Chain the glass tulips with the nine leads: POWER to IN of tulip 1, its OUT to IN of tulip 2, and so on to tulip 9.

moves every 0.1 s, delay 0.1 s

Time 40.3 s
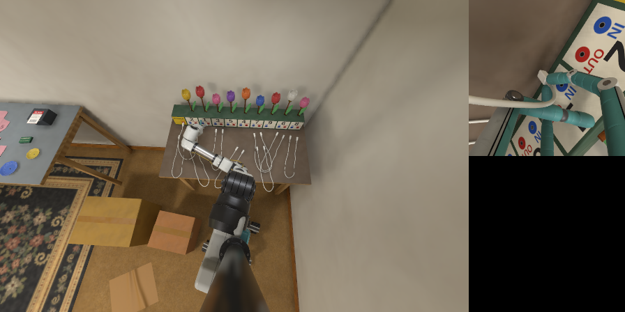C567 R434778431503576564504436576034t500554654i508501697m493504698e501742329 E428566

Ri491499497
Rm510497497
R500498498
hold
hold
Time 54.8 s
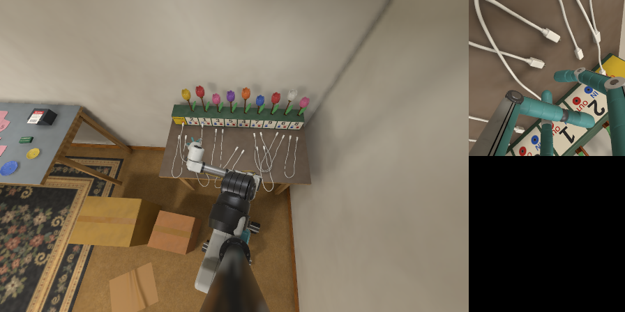C567 R425772392475576559471436571046t500554654i515509699m485509700e522745315 E428566

R501498499
R501504498
R501513498
R500524498
R500530498
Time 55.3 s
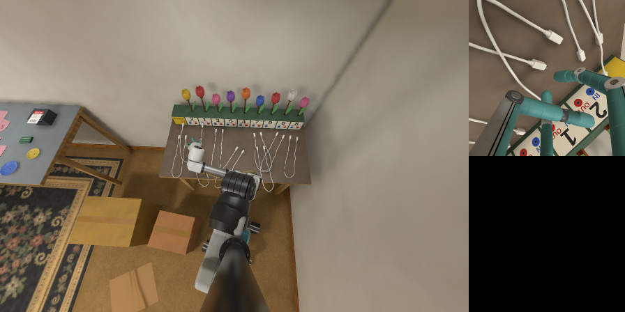C567 R426773392475577559470436571046t500554654i515509699m485509700e523745315 E428566

R500532498
R500529497
R501522498
hold
R501505499
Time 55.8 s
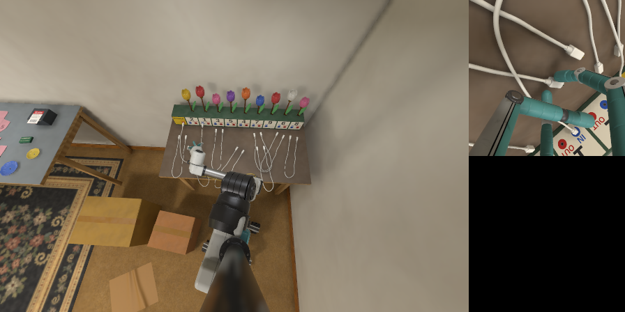C567 R425786391475577559470436571046t500554654i515509699m485509700e524746311 E428566

hold
hold
hold
Ri494497500m504498501
Ri492495498m508496498
Ri492495498m509495498
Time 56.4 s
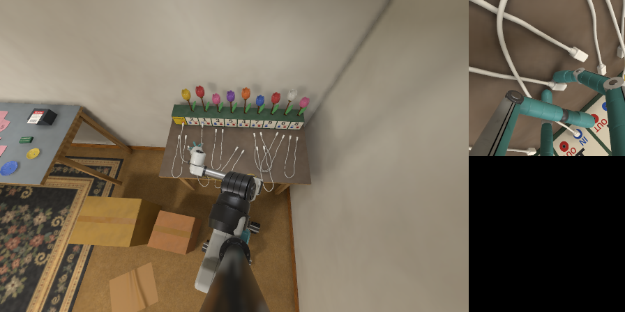C567 R425787391475577559470436571043t500554654i512507699m486508700e524746310 E428566

Ri492495498m509494497
Ri492495497m509495496
Ri491495496m509495496
Ri490496496m510496496
Rm511497496
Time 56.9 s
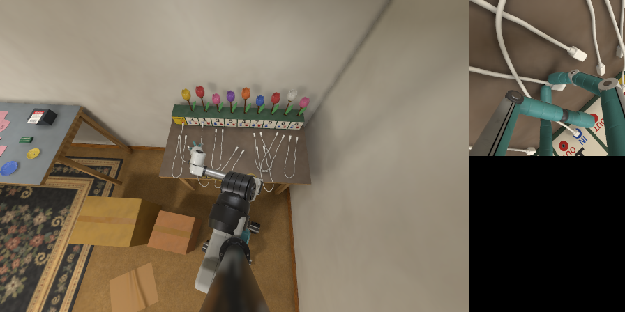C567 R425786391475577559470436570035t500554654i508503698m491503698e524746310 E428566

Ri489498496m511499496
Ri488499496m512499496
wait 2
R500486503500503500500e496499508
R500473507500505500500
R501460514500508500500
R506457520500511500500
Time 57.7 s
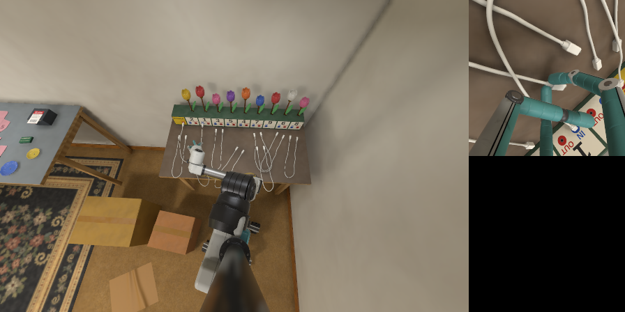C567 R426782393477577560472436572035t500554654i508504698m491504698e523746312 E428566

R516466530500516500500
R528479539500520500500e482499515
R537490547500523500500e485498515
R540496550500523500500e487496516
R535502550501520500500e487495517
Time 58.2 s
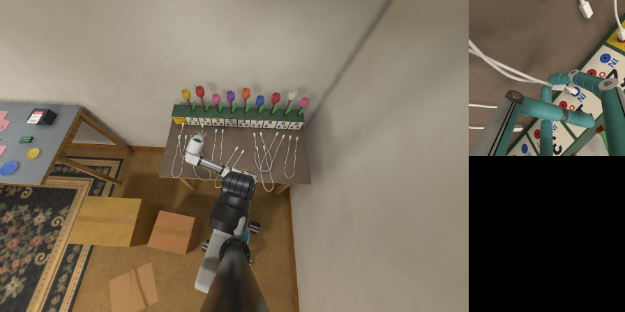C567 R435772407492577563490436576035t500554654i508504698m491504698e515746317 E428566

R528508548501516499500e489494518
R518515543
R510517536500505500500
R505513523
R502506511
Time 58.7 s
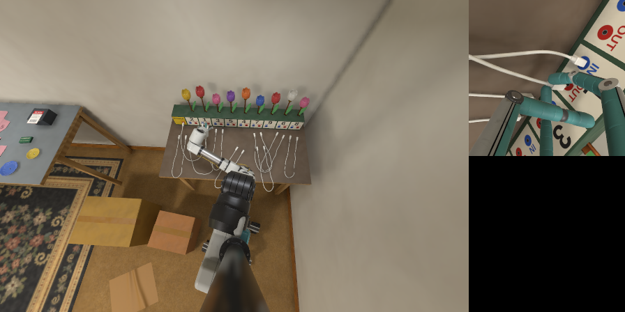C567 R445777425504577564503436577035t500554654i508504698m491504698e511744323 E428566

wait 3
R501499499
R500499500
R501499503
R501498506
R501497509
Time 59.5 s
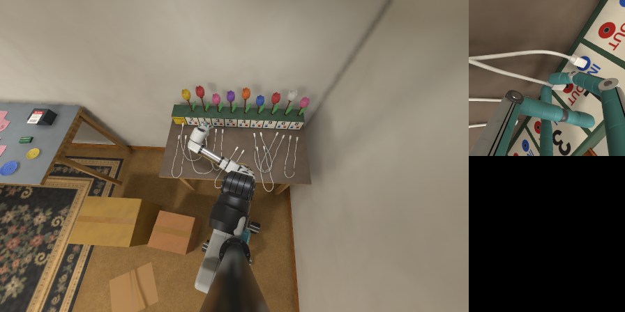C567 R445778428503577564504436577035t500554654i508504698m491504698e510743324 E428566

R502496511
R502495514
R503495515
R503495517
R503495518
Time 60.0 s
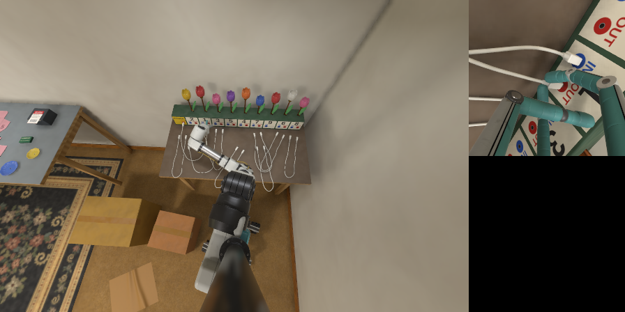C566 R445778432503577563504436577035t500554654i509497697m491497697e509742328 E428566

Ri489507499m511507499
R502498509m510509499
R501500497i489511500m510512500
R500502487i490512500
R499502485m509511500
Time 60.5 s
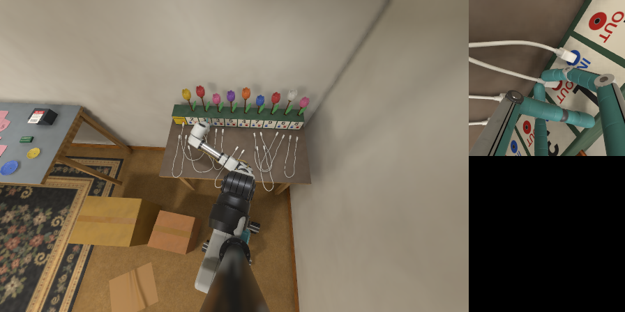C566 R446777435503577563504437577037t500554654i509494696m492494696e509742330 E428566

hold
hold
hold
Ri490500497m509500497
hold
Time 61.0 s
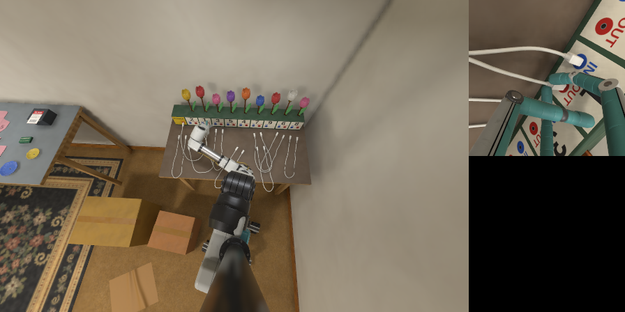C567 R445778430503577564504436577036t500554654i508505699m492505699e509743325 E428566

Ri510505500m490505500
Ri513507499m487507499
R501498498i513506499m487506499
Ri505502500m496502500
Ri497498501m503498501
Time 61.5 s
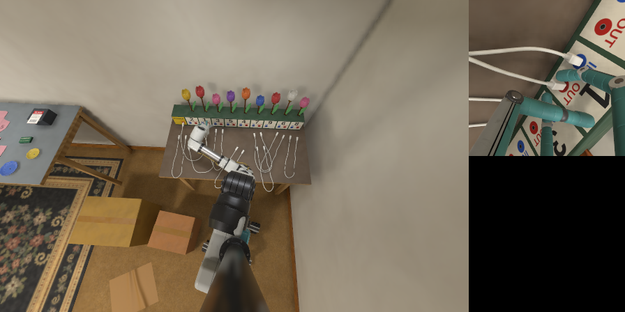C567 R445778430503577564504436577053t500554654i519511698m480511698e509743325 E428566

Ri495498502m505498502
Ri496498501m504498501
hold
hold
hold
R499487493500497500500e507498504
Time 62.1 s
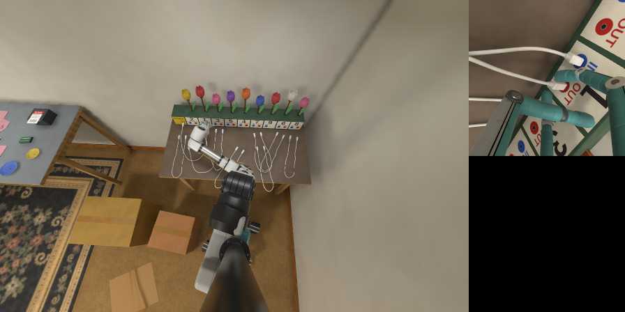C567 R445778430503577564504436577047t500554654i516509699m484509699e509743325 E428566

R496478486500495500500
R487476472501491500500
R476483459501489500500
R466491449500488500500
R461495445500488500500e498506485
